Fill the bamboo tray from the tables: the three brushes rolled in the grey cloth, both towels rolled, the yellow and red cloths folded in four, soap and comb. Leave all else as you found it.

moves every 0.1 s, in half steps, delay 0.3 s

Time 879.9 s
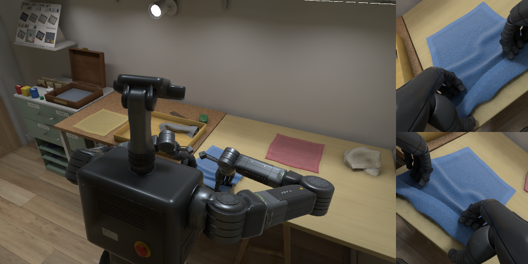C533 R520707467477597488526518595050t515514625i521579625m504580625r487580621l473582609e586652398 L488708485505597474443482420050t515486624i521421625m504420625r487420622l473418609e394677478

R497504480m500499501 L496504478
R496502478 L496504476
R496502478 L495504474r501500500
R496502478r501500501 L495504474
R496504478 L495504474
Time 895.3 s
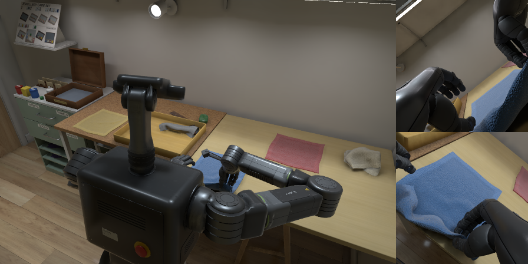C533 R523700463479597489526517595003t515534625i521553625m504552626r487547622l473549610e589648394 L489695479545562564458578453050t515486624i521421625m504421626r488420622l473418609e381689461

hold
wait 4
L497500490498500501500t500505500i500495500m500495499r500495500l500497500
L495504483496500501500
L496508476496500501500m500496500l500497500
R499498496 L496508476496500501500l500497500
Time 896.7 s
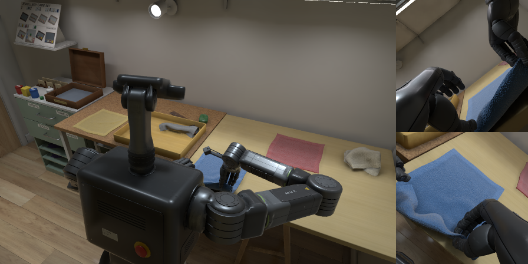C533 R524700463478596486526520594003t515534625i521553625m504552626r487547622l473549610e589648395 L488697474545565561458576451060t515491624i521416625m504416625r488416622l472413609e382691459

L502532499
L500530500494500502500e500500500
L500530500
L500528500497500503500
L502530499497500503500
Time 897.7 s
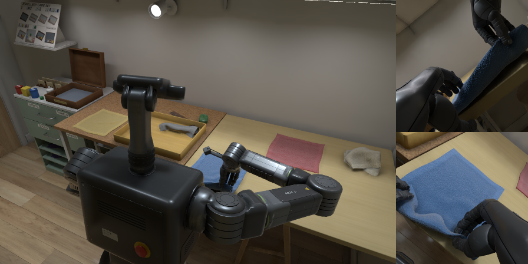C533 R524700463478596486526520594003t515534625i521553625m504552626r487547622l473549610e589648395 L489711473542571557455571446060t515491624i521416625m504416625r488416622l472413609e381694456

L499514498
L498508494
L496502491
L495498487
L493498487e498498501
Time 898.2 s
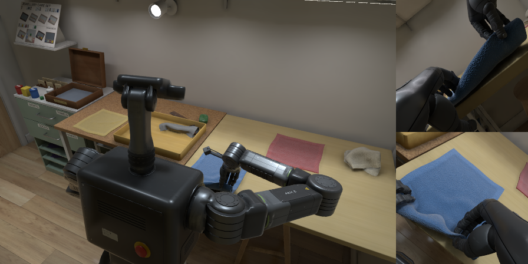C533 R524700463478596486526520594003t515534625i521553625m504552626r487547622l473549610e589648395 L489715473542572556455570444060t515491624i521416625m504416625r488416622l472413609e381694456

L493500487
L493498487
L492498486
L492498486
L493500487
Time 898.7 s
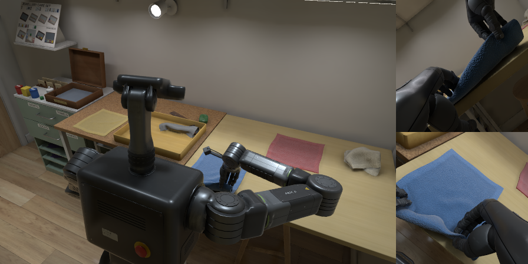C533 R524700463478596486526520594003t515534625i521553625m504552626r487547622l473549610e589648395 L488715470542572556455570444060t515491624i521416625m504416625r488416622l472413609e381694455

L493498489
L496498493
hold
hold
hold
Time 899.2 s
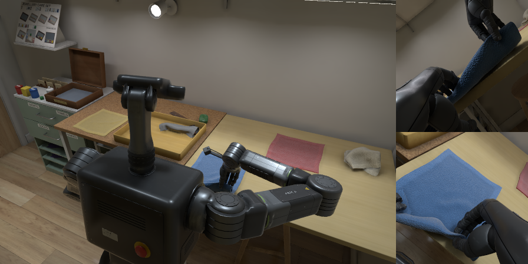C533 R524700463478596486526520594003t515534625i521553625m504552626r487547622l473549610e589648395 L486715467542572556455570444060t515491624i521416625m504416625r488416622l472413609e379695453

L500496500t500494500i500506500m500505500r500505500l500505500
L502494501
L502492501m500505500r500505500l500505500
L502492501t500496500i500505500m500505500r500505500l500505500
L502492501t500496500i500505500m500505500r500505500l500505500
L503492503i500505500m500505500r500505500l500505500
L503494503t500496500i500505500m500506500r500506500l500505500
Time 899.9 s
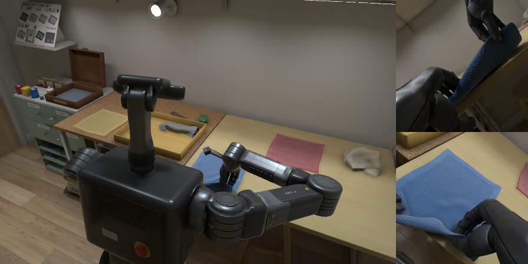C533 R524700463478596486526520594003t515534625i521553625m504552626r487547622l473549610e589648395 L486715467542572556455570444050t515485624i521421625m504420626r488421622l472419609e380695453

L502494501t500496500i500504500m500506500r500506500l500505500
L502494501t500496500i500504500m500506500r500506500l500505500
L502492501t500496500i500504500m500506499r500506500l500505500
L502492501t500496500i500504500m500506499r500506500l500505500
L502492501t500496500i500504500m500506499r500506500l500505500
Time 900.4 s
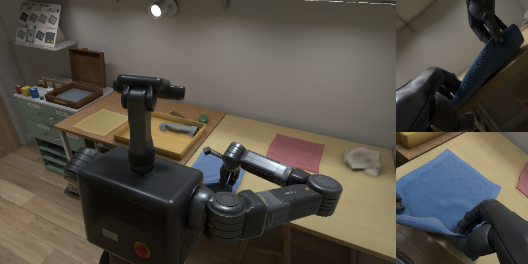C533 R524700463478596486526520594003t515534625i521553625m504552626r487547622l473549610e589648395 L487713468542572556455570444038t515481624i521427625m504427626r488428622l472426609e380695454

L501494502t500496500i500504500m500505500r500506500l500505500
L500492500t500496500i500504500m500505500r500506500l501505500
L500492500t500495500i500504500m500505500r500506500l501506500
L500492500t499495500i500505500m500505500l500506500
L500492500t499495500i500505500m500505500l500505500
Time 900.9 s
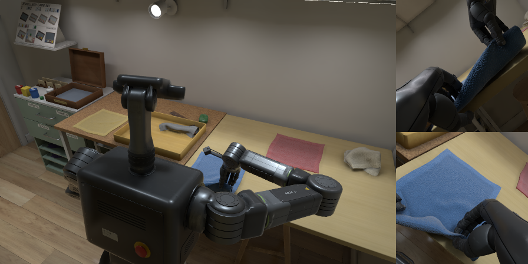C533 R524700463478596486526520594003t515534625i521553625m504552626r487547622l473549610e589648395 L488712469542572556455570444025t515474624i521433625m504436625r488438622l472434609e381695455

L500492500t500495500i500505500m500505500
L502492499t500495500i500505500
L502492499t500495500i500505500
L500492500t500497499i500501499r500503500l500503500
L500492500t501492498i500504499m500504499r500506500l500505500
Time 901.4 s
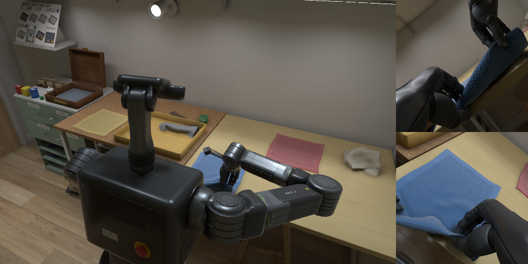C533 R524700463478596486526520594003t515534625i521553625m504552626r487547622l473549610e589648395 L488710469542572556455570444012t515468624i521439625m504442625r488443622l472441609e381695455

Lt501487496i500507498m501506498l500506500
Lt501486496i500508498
Lr500502499
Lt501489496i499506498
Lt501491497i499505498r500502500l500501500
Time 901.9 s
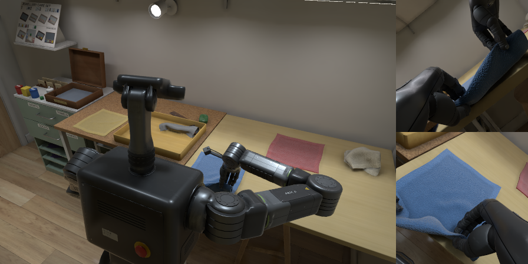C533 R524700463478596486526520594003t515534625i521553625m504552626r487547622l473549610e589648395 L489709469542572556455570444003t515463624i521444625m504445626r488448622l472447609e382695455

Lt500494498i499504499m500505499
Lt500496499i500502499m500504499
hold
Lt500496499
Lt500497499i500502500
Lm500503499
Lt500498500i500502500
Lm500502499
L498496501498500501500
L497490505491500504500m500503499r500501500l500501500e504490515
L498484509482500509500
L497480513476500512500
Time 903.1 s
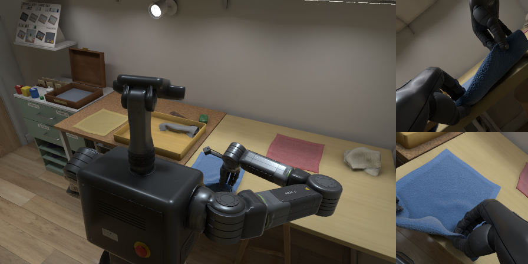C533 R524700463478596486526520594003t515534625i521553625m504552626r487547622l473549610e589648395 L489709469542572555455570444004t515464625i521444626m504446626r488451622l472449609e382695455

L497480511474500513500t500497499
L497478511474500511500
R498496499 L499478511472500511500
L499480513472500513500r500501500
L503484510474500513500e524478535
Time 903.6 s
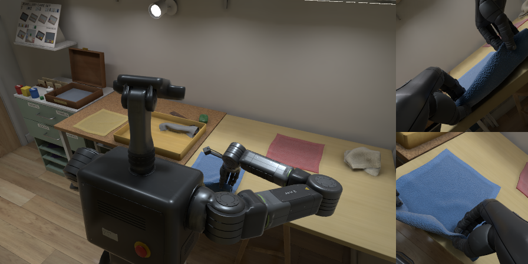C533 R524700463478596486526520594003t515534625i521553625m504552626r487547622l473549610e589648395 L488706472535585540449553433004t515465625i521444626m504447626r488452622l472450609e384691461

R499496498 L504486509474500513500
L504486509474500511500
L503486510472500511500
R499496498 L503486510472500513500
R499494498 L504486509474500513500
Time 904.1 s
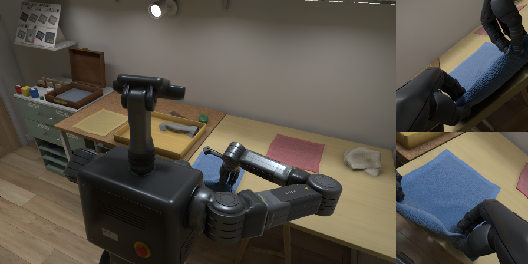C533 R524700463478596486526520594003t515534625i521553625m504552626r487547622l473549610e589648395 L488702474525595520444531423004t515465625i521444626m504447626r487452622l472450609e390686469

L505486511474500513500
L505488511474500511500
L505490513474500511500
R499496498 L505494513474500511500
L505494513474500513500
